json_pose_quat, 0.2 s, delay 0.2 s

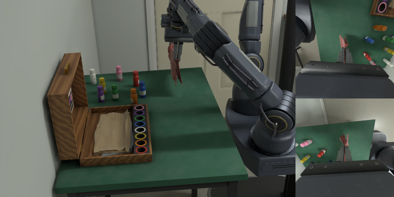R 364 -343 160, 10 0 -100, -100 0 -10, 3. L 364 -155 160, 10 0 -100, 100 1 10, 3. Base. Camera 508 1301 734, -1 -89 -46, -100 4 -6
{"right": {"position": [0.364, -0.343, 0.160], "rotation": [0.035, -0.707, 0.706, -0.034], "gripper": 0.003}, "left": {"position": [0.364, -0.155, 0.160], "rotation": [0.037, 0.703, 0.710, 0.033], "gripper": 0.003}, "base": [0.000, 0.000, 0.000]}

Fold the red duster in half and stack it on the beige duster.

{"right": {"position": [0.368, -0.278, 0.170], "rotation": [0.060, -0.707, 0.702, -0.060], "gripper": 0.000}, "left": {"position": [0.368, -0.090, 0.170], "rotation": [0.060, 0.701, 0.708, 0.060]}}
